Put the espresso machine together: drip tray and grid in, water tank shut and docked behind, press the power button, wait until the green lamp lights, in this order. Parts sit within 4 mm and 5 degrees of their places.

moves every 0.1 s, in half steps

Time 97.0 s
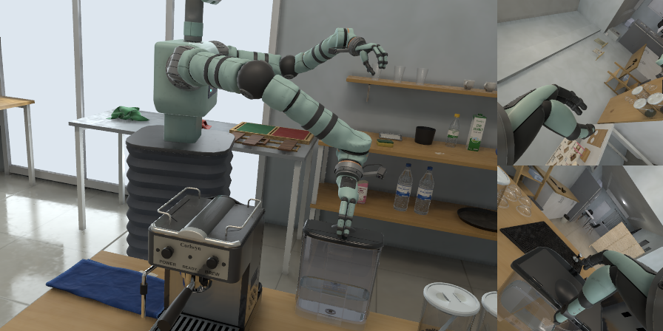C518 R563609479494599484471483406081t513489603i520589604m506589606e506534515 L605529612533579448459561568027t513481604i520441605m506441606e543540704

R500528502
R497524503
R495518505
R495508503
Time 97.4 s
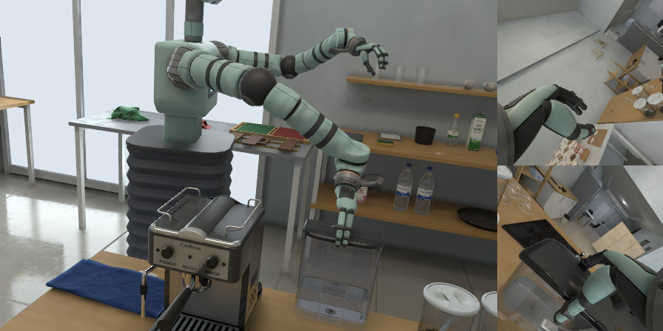C518 R563615479495599484472483406081t513489603i520589604m506590605e507537516 L605529612533579448459561568027t513481604i520441605m506441606e543540704

hold
hold
hold
R500498502t500503501m500497500
R499500504t500505501m500495500
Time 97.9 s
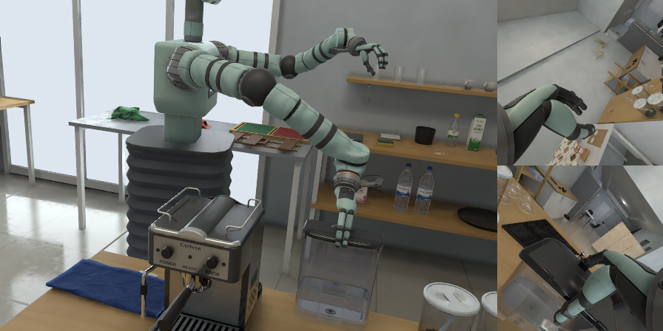C518 R563615479495599484472483406081t513489603i520590604m506589605e507538517 L605529612533579448459561568027t513481604i520441605m506441606e543540703

Rt500502501
R497498503t500499500m500496500
Rt500503501i500498501m499500500
Rt500516503i500493502m500495500
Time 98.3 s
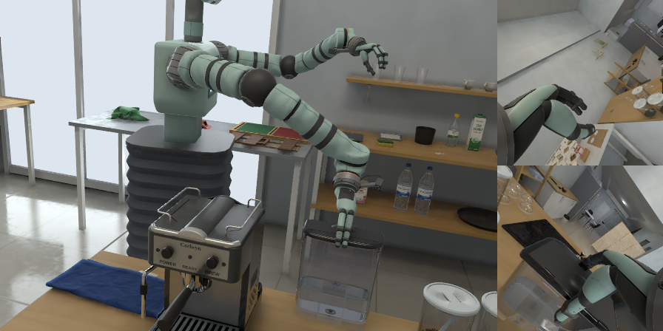C518 R563615479495599484472483406081t512491604i520590604m505586605e507538517 L605529612533579448459561568027t513481604i520441605m506441606e543540703

Rt501530503i499487504m500489501
Rt501537500i499483504m500483500
Ri499483504m500482500
Ri499480504m500479499
